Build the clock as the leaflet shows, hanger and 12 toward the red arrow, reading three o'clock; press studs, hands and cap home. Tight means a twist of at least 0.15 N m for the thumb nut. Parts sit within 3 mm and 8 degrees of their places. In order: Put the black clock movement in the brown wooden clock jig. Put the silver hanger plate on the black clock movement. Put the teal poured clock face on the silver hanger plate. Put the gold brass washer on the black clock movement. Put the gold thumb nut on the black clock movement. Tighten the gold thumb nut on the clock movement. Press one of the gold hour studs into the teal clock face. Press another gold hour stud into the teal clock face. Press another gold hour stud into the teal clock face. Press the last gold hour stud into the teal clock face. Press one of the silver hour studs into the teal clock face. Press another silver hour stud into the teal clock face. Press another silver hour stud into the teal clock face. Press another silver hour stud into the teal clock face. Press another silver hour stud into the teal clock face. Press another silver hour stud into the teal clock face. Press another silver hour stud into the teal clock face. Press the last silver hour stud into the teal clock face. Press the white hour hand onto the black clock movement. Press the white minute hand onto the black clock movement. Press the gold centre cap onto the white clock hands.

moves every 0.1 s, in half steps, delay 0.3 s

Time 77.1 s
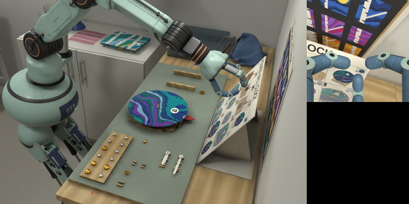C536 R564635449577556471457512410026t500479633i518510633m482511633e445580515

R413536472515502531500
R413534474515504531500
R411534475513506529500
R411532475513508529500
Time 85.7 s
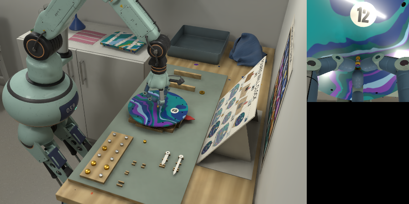C536 R506693515500600500429500429009t500487633i512506632m490506632e444572534

R500516500
R500512500
hold
hold
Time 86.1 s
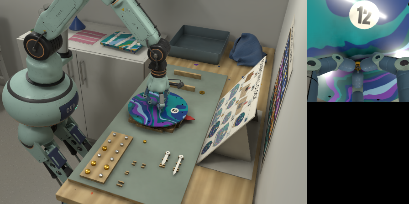C536 R506697515500600500429500429009t500487633i512506632m490506632e446574533

R500502500t500501499i499499499m501499499
R500500500t500501500i499500500m500499500
Rt500498500i502501500m498501500
Rt500495500i504502500m496502500
Ri505503500m496503500
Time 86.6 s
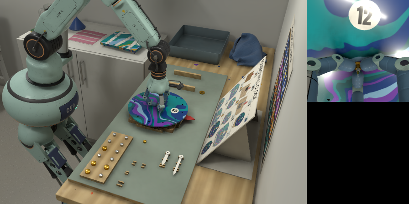C536 R506698515500600500429500429009t500487632i512506632m490506632e447574533

Rt500496500
hold
Rm499501500
R500498500t500495500i505503500m494504500
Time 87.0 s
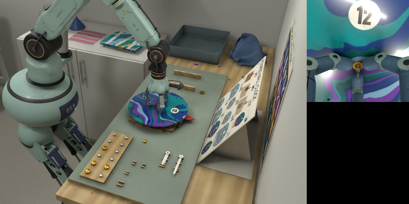C536 R506698515500600500429500429018t500482632i516509632m486508632e447574533

R501490501t500493500i506504500m492505500
R504482504500496500500
R519486515500480500500m496502501
R536496529500464500500
R553500543500456500500
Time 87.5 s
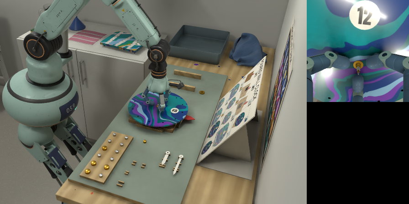C536 R506696516500600500430500428033t500476632i522512632m479512632e446573533

R562500551500454500500
R570500557500456500500
R576502560500456500500
R577502561499454499500
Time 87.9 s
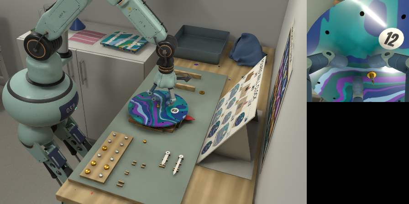C536 R517695524500600500455500411035t500474632i523513632m478513633e451577537

R577500564500454497500
R577500564501456499500
R576500562501456499500
R572502558500456500500
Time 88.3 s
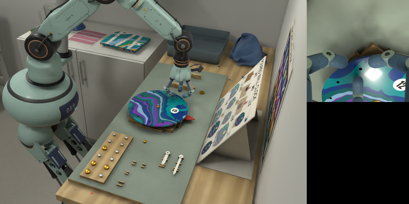C536 R531696535499600499484499401035t500474632i523513632m478513633e458584541

R567502554500456500500
R557504547500456497500
R546506539500458497500
R536508529501472499500
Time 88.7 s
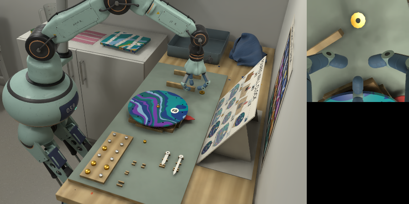C536 R548696549499600500518500402035t500474632i523513632m478513633e468596548

R524512518500488500500
R513508510500496500500
hold
hold
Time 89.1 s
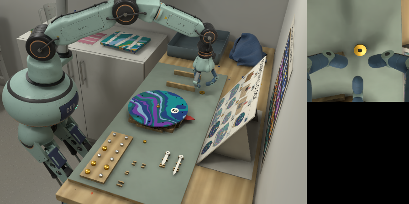C536 R558698557500600500542500409035t500474632i523513632m478513633e475609553

hold
R501508499
R501518499
R501526499
R500530500501500499500
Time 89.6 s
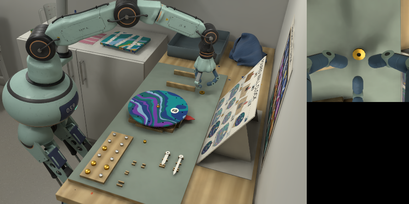C536 R558698557500600500543500410035t500474632i523513632m478513633e475610553

R500532500
R500528500
R500522500
R500514500
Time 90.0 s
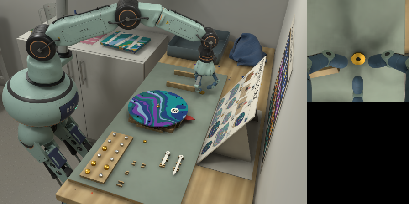C536 R558704557500600500543500410035t500474632i523513632m478513633e476613553

R500508500
hold
hold
Rt500505501i496498501m505497500
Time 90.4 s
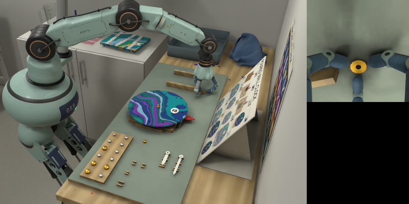C536 R558708557500600500543500410035t500474632i523513632m478513633e477615553

hold
Rt500505500i496498500
Rt500504500i495497500m505497500
Ri495497500m505497500
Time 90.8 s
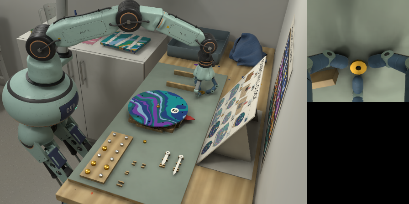C536 R558708557500600500543500410029t500478633i521512633m481511633e477615553

Rt500503500m505497500
Rt500504500i499500500m501500500
Rt500501499i497499498m503499498
Rt500502497i494497496m505497496
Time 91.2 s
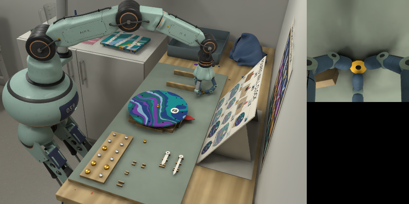C536 R558708557500600500543500410020t500481633i517509634m485508634e477615553

hold
Ri495497497
Rt500502499m505498497
hold
hold
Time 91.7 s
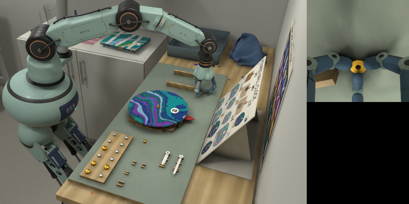C536 R558708557500600500543500410019t500482632i516509632m485508633e477615553

R500498500
hold
R500498500
R500496500
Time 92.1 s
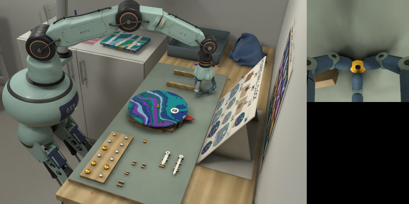C536 R558708557500600500543500410019t500481632i516509632m485508633e477615553

R500488500
R500480500
R500466500500496500500
R500456500500490500500
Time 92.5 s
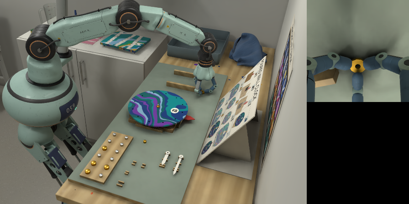C536 R558707557500600500543500410019t500481632i516509632m486508632e477614553

R497458497500470500500
R494466494497448500500
R489470492497438500500
R484470488500438500500
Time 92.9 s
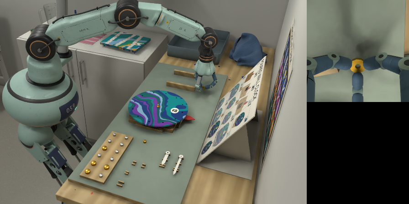C536 R558700557500600501548500412019t500481632i516509632m486508632e475610553

R477474481500436500500
R471478475499436501500
R467484474499438501500
R466490472500438500500
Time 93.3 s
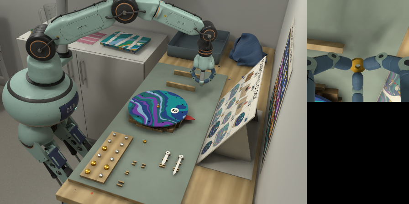C536 R556694555501600500579499438019t500481632i516509632m486508632e473605552

R464494471500438500500
R464496471499438501500
R463498469499436501500
R464500471499438501500i497497498m504498498
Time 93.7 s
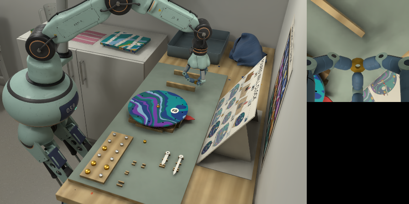C536 R549690550501600500598499482019t500481632i516509632m486508632e468595549

R464500468499436501500
R463500469499436501500
R464500471500438500500
R464500471500438500500
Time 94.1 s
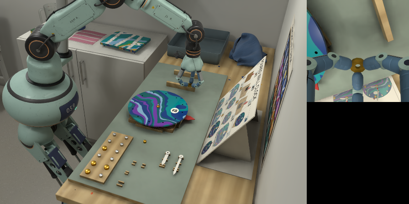C536 R540690542500600500594500535019t500481632i516509632m486508632e462587545

R464500471499438501500
R464500471499438501500
R463500469499438501500
R463500469500436500500
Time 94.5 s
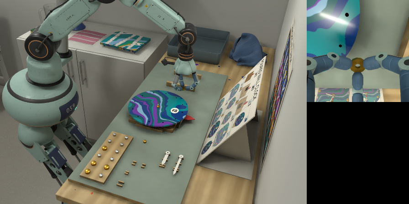C536 R533690537501600500571499570019t500481633i516508632m486508632e458583542

R463498469500436500500
R464500471499436501500
R466500472497436500500
R467500474499436501500
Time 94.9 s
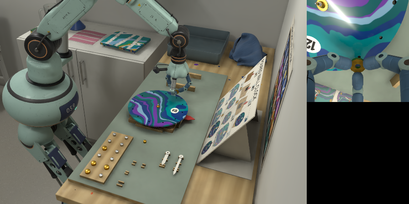C536 R525690530500600500531500595019t500481633i516508632m486508632e453578540

R470500474500436500500
R471500478500436500500
R474500481499438501500
R477500481497438500500t500503498m503497498
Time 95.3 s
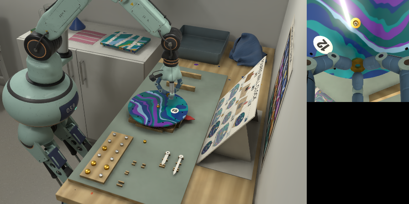C536 R517690524500600500484500599019t500481633i516508632m486508632e449575537

R480500483500438500500
R480500483500442500500
R479500482499460501500
R480498483499482501500
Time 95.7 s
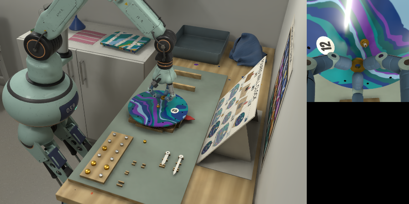C536 R512690519500600500440500580019t500481633i516508632m486508632e446572536

R487500490500496500500
hold
R499500499
R500500500
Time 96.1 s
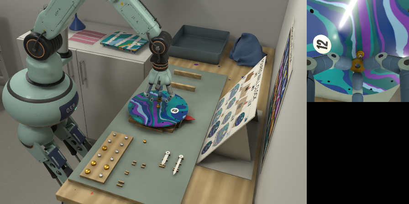C536 R507690516500600500419500558019t500481633i516508632m486507632e443571534

hold
R500502503
R499506504
R500510503
R500514500
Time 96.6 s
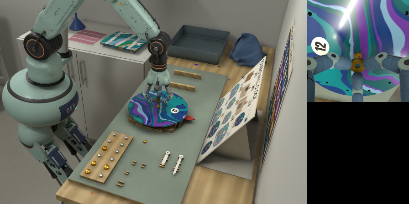C536 R506690515500600500419500558019t500481633i516508632m486507632e443571534

R500516500
R500516500
R500516500
R500514500
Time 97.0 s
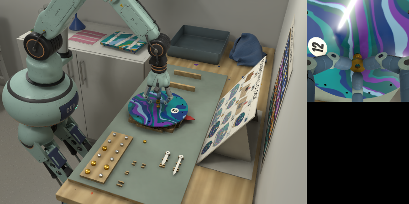C536 R506693516500600500419500558019t500481633i516508632m486507632e444572534

R500512500
R500510500
hold
hold
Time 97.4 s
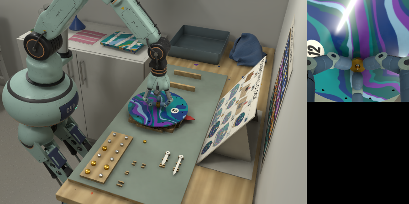C536 R506696516500600500419500558019t500481632i516508632m486507632e446573533

R500506500500544500500t500505497i495496497m504497498
R500506500501590499500t500506496i495495496m505496497
R500506500501608499500
R500504500501608501500i495495497
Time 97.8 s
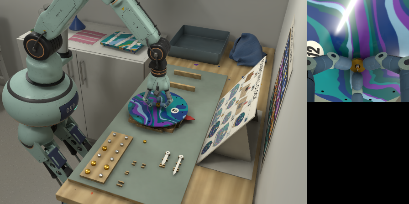C536 R506696516500600500427500568019t500481632i516508632m486507632e446573534

R499504501501608501500
R497504500503608500500t500506497
R497504500503610500500
R497504500501610501500
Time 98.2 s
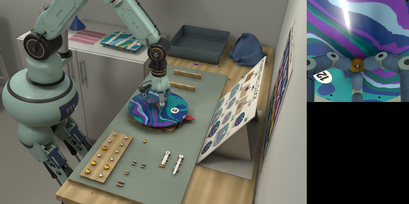C536 R507696516501600500498500600019t500480632i516508632m486507632e446573534

R497504503501608501500
R497504503501610501500
R496504504503608500500
R496504504501610499500
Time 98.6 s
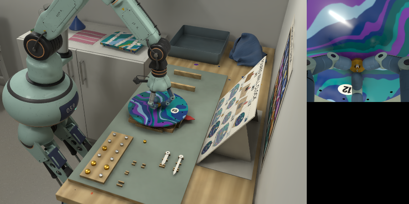C536 R507696515501600500571500570019t500480632i516508632m485507632e446573533

R496504504501608501500
R497504503501608501500
R497504503503610500500
R499504504503608500500
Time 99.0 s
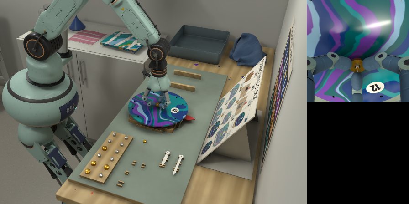C536 R507696515501600500600499497019t500481632i515508632m485507632e446573533

R499504504501610501500
R499504504501608501500
R500504506501608499500
R500504506501608499500
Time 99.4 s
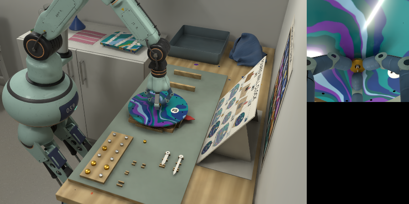C536 R506696515500600500566500425019t500481632i516508632m485507632e446573533

R501504504503610500500
R501504504501608501500
R501504504501608501500
R503504503501608499500
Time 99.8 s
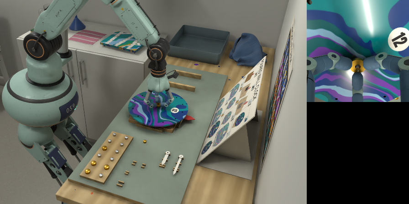C536 R506696515501600500501500400019t500481632i516508632m485508632e446573533

R501504501501608499500
R501504501501610499500
R501504501501608501500
R501504501501602501500
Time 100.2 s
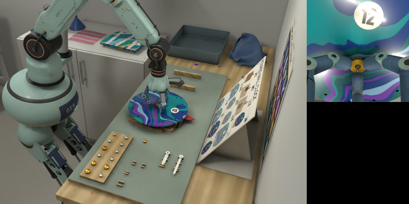C536 R506696515501600500422500438019t500481632i516508632m485508632e446573533

R501504501500564500500
hold
R500504500500504500500
hold
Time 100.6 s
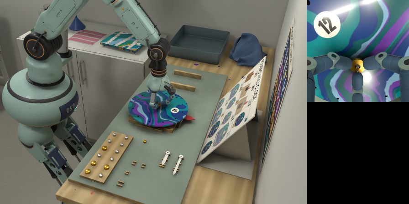C536 R506696516500600500400500500019t500481632i516508632m486508632e446573534

Rt500504497i496496498m504497498
Rt500501499i499499499m501499499
Rt500499500i501501500m499501500
Rt500497500i503502500m497502500
Rt500496500i504502500m496502500
hold
Rt500499500m497502500
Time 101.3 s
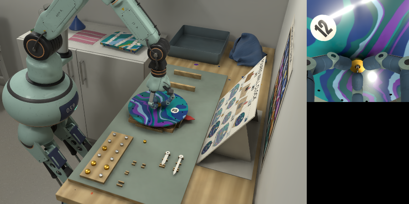C536 R506696516500600500400500502021t500480632i517508632m485508632e446573534

Ri500501501m498502501
R500498500500498500500
R500500500500486500500i500501501
R500500500500466500500
R500500500500436500500
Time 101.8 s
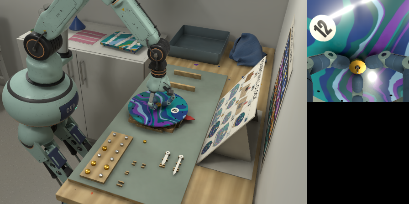C536 R506697516500600500400500501028t500477632i520510632m481511632e446573533

R500500500500408500500
R500500500500394500500
R500500500500394500500
R500500500499396499500
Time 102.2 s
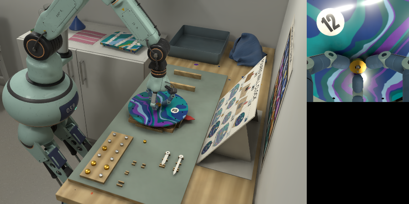C536 R506697516500600500406500466029t500477632i520511633m481511633e446573533

R500500500497394500500
R500500500499394501500
R500500500500392500500
R501500499500392500500
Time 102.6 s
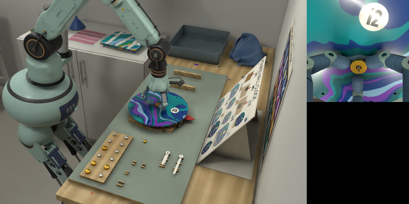C536 R506697516501600500458500409029t500477632i520511633m481511633e446573533

R500500500497394500500
R500502500497396500500
R500500500500392500500
R500500500500394500500
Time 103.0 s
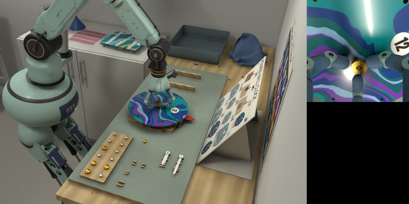C536 R506697515500600500537500407029t500477632i520511633m481511633e446573533

R500500500499396501500
R500500500499394501500
R500500500500394500500
R500500500500394500500
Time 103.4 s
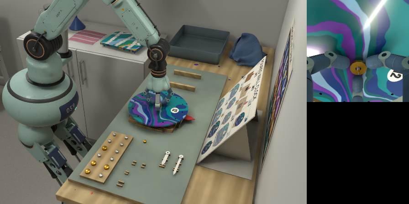C536 R506697516501600500593499463029t500477632i520511633m481511633e446573533

R500500500497394500500
R500500500497394500500
R500500500500396500500
R500500500500396500500
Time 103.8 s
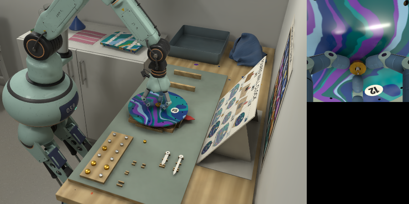C536 R506697516500600500591500541029t500477632i520511633m481511633e446573533

R500500500497392500500
R500500500497392500500
R500500500499396501500
R500500500500394500500
